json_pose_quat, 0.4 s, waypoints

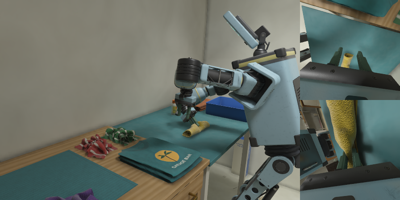R 427 -4 836, -77 19 -61, 62 0 -78, 15. L 382 259 984, 10 -5 -99, 99 1 10, 46. Base. Camera -260 1378 1381, 60 -76 -24, -78 -63 2
{"right": {"position": [0.427, -0.004, 0.836], "rotation": [0.367, -0.664, -0.603, 0.246], "gripper": 0.015}, "left": {"position": [0.382, 0.259, 0.984], "rotation": [0.053, 0.702, 0.710, 0.019], "gripper": 0.046}, "base": [0.000, 0.000, 0.000]}

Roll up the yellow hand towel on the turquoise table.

{"right": {"position": [0.438, -0.005, 0.835], "rotation": [0.349, -0.671, -0.614, 0.226], "gripper": 0.009}, "left": {"position": [0.382, 0.258, 0.984]}, "base": [0.000, -0.001, 0.000]}
